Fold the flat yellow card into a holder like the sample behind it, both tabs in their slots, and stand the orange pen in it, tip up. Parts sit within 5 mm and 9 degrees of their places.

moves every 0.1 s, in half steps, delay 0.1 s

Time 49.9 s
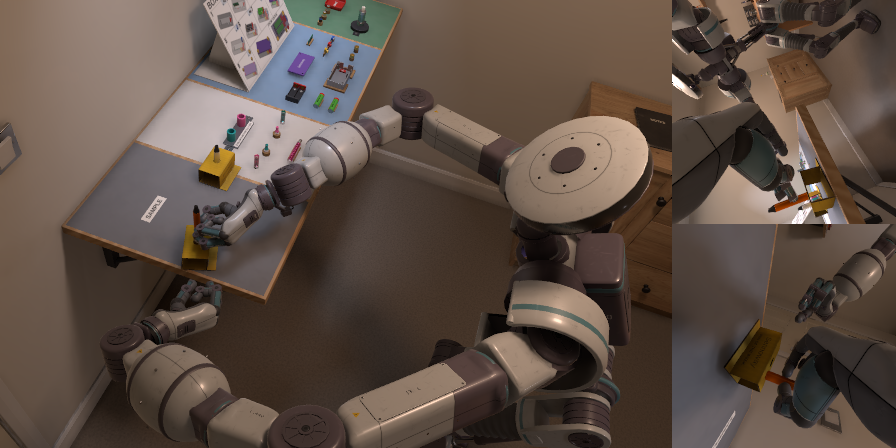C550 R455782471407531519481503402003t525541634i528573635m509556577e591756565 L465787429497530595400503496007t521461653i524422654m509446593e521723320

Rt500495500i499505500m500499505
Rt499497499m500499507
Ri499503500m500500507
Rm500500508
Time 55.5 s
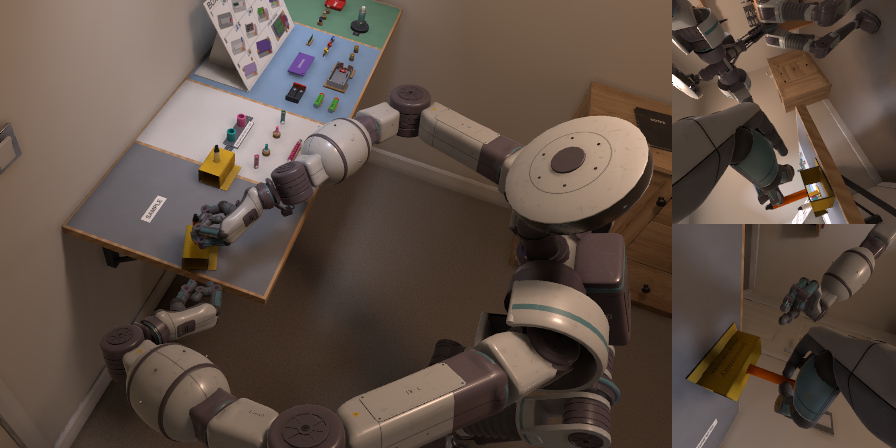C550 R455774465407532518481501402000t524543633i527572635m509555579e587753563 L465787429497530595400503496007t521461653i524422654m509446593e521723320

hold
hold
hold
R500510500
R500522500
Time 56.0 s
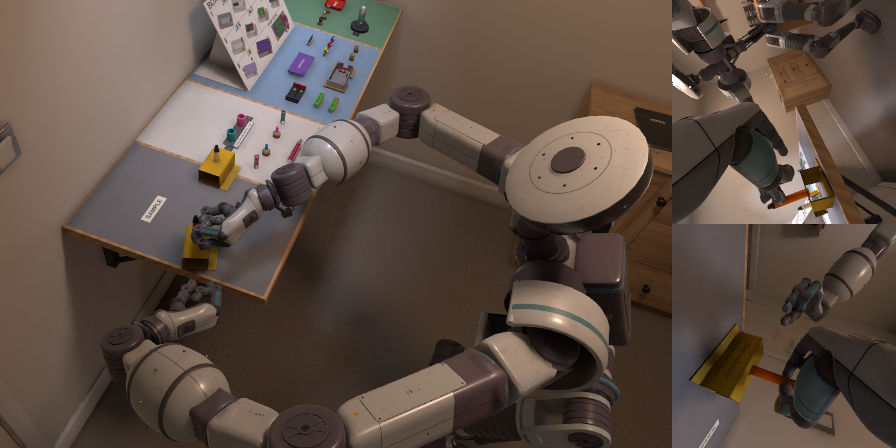C550 R455775465407532518481501402000t524543633i527572635m509555579e587754563 L465787429497530595400503496007t521461653i524422654m509446593e521723320

R498532500
R498536500
R500534500
R500526500
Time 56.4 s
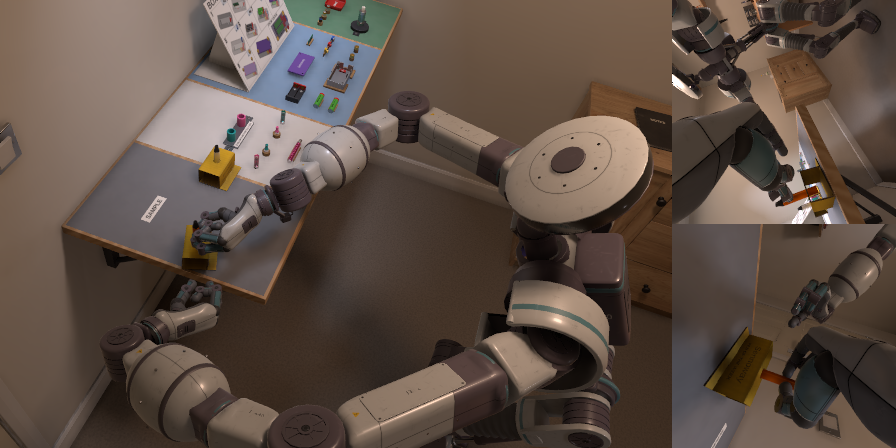C550 R455782465407532518481501402000t524543633i527572635m509555579e588760562 L465787429497530595400503496007t521461653i524422654m509446593e521723320

R500516500
R500512498
hold
Rt501506497i501493496m500501500
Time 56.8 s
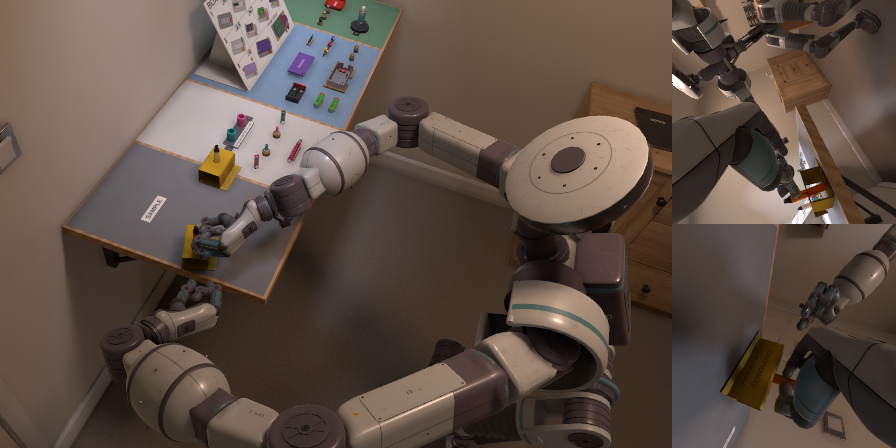C550 R455785465407532518481501402000t524543633i527572635m509555579e589762562 L465787429497530595400503496007t521461653i524422654m509446593e521723320

Rt502508497i502491496
Rt502509496i502490495
Rt502511496i502489494
Rt502513495i502487493
Rt502510496i502490495
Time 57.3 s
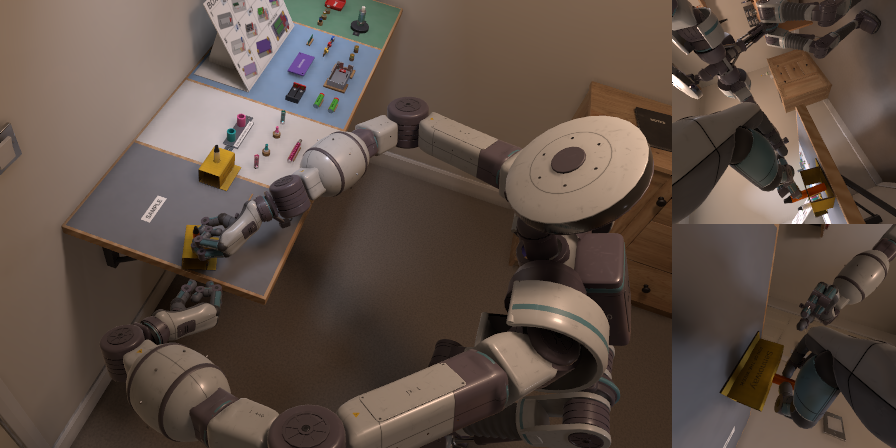C550 R455785465407532518481501402001t524543633i527572636m509556579e589762562 L465787429497530595400503496007t521461653i524422654m509446593e521723320

Rt501503498i501496498
Rt500499500i501500500
Ri500501500
Rt500499500
Rt500499500i499502500
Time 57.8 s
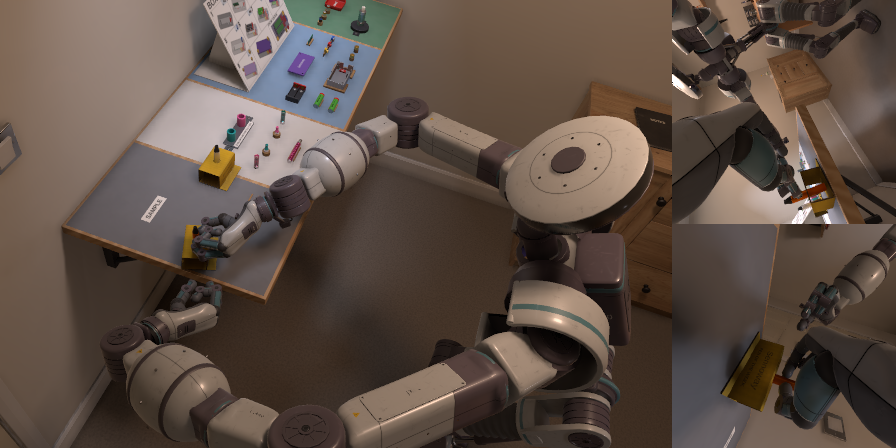C550 R455785465407532518481501402003t524541633i527573636m509556579e589762562 L465787429497530595400503496007t521461653i524422654m509446593e521723320

Rt500496500i499503500
Rt500493500i499508500m500499504
Rt500490501i499510499m500500507
Rt500492502i499509500m500500507
Rt500496500i499505500m500500507
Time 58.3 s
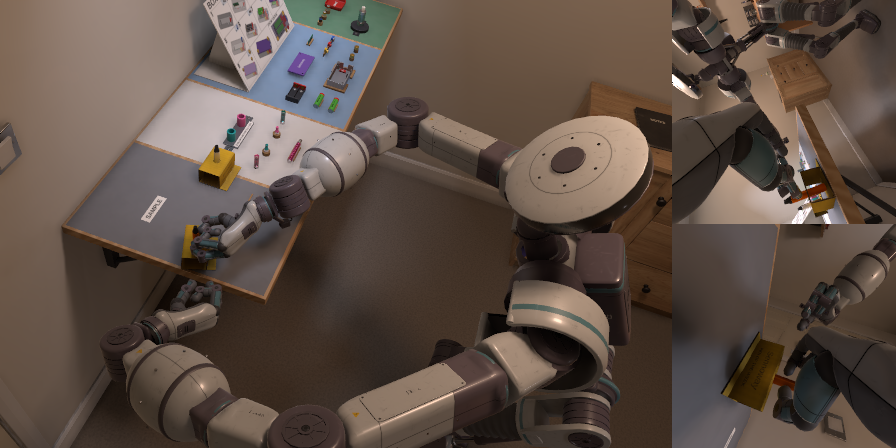C550 R455785465407532518481501402016t524533633i526582635m509555584e589762561 L465787429497530595400503496007t521461653i524422654m509446593e521723320

Rm500499506
R502500500m500499505
R506498500
R512496499m500500502
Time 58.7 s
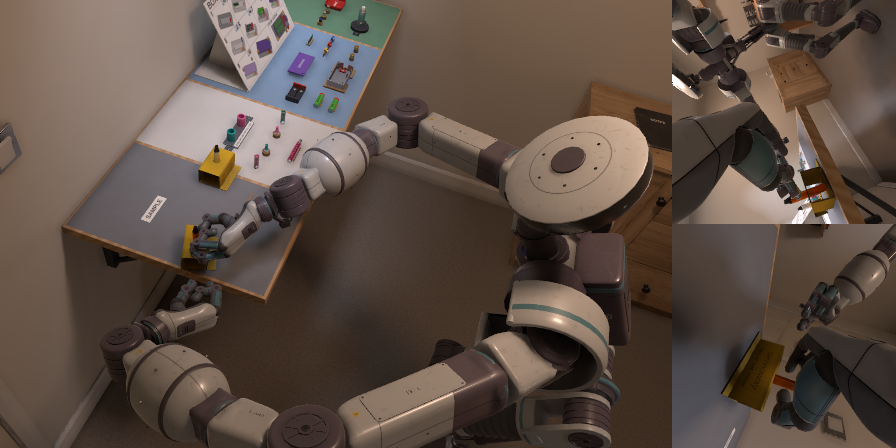C550 R455785465407532518481501402019t524531633i525585636m509554591e589762562 L465787429497530595400503496007t521461653i524422654m509446593e521723320

R522490495
R532486496
R540476500
R548466509
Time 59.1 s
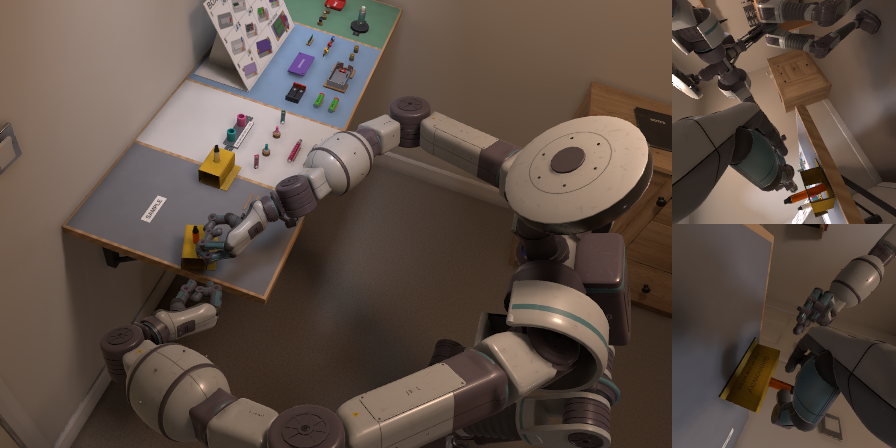C550 R461783464407532518481501402019t524531633i525585636m509554593e592762564 L465787429497530596400503496007t521461653i524422654m509446593e521723320

R555452517
R563440526e541456545
R562436530e543446545
R558440530
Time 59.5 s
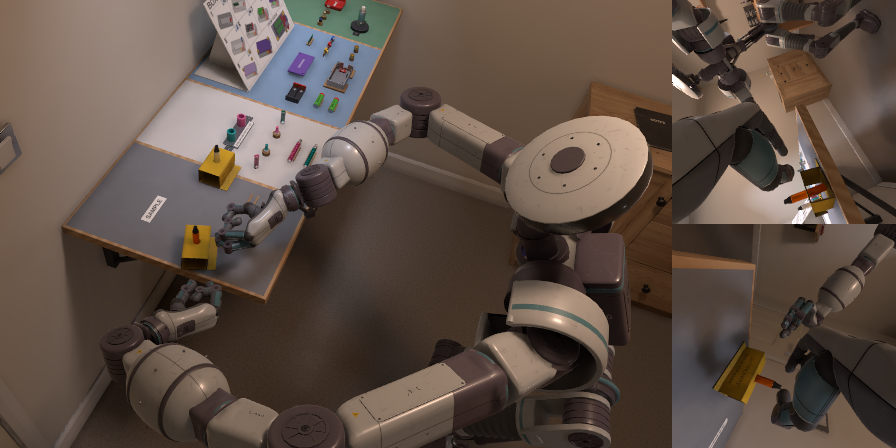C550 R473772468407532518481501402019t524531633i525585636m509554593e600753573 L465787429497530596400503496007t521461653i524422654m509446593e521723320

R543454523
R527472514
R512486507
hold
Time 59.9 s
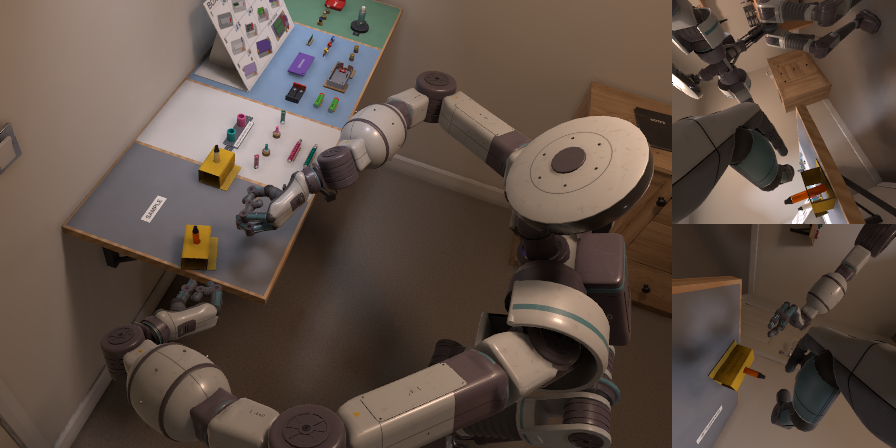C550 R482763473407532518481501402019t524531633i525585636m509554593e606748577 L465787429497530595400503496007t521461653i524422654m509446593e521723320

hold
hold
hold
hold
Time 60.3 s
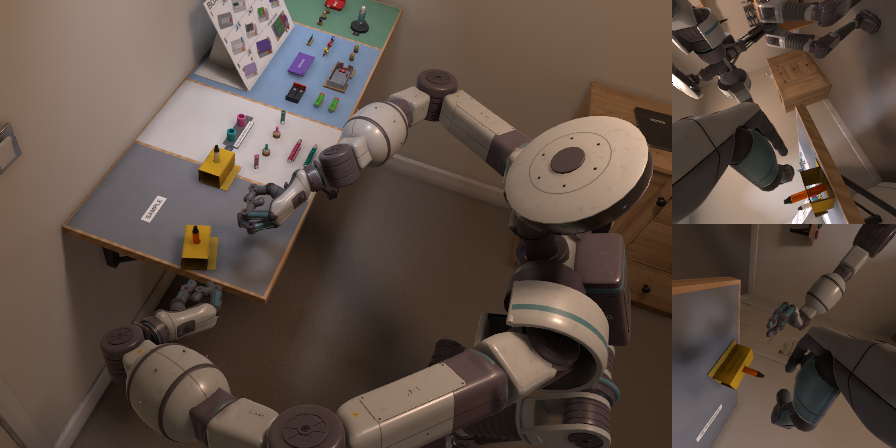C550 R482763473407532518481501402019t524531633i525585636m509554593e606748577 L465787429497530595400503496007t521461653i524422654m509446593e521723320

hold
hold
hold
hold
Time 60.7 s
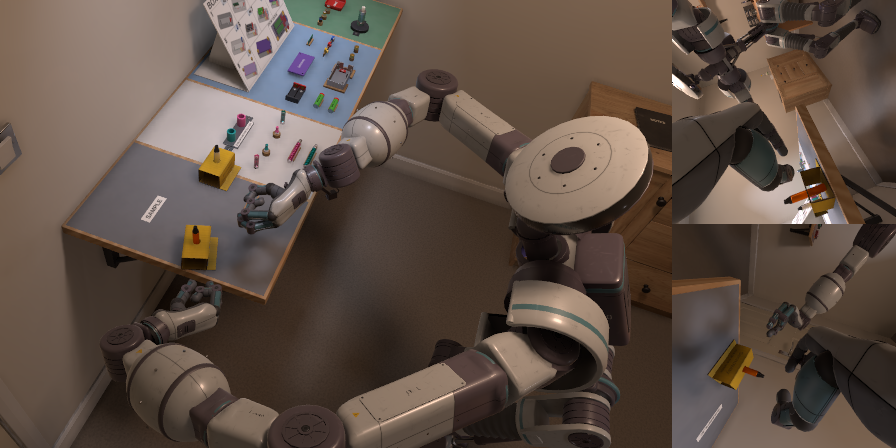C550 R482763473407532518481501402019t524531633i525585636m509554593e606748577 L465787429497530595400503496007t521461653i524422654m509446593e521723320

done
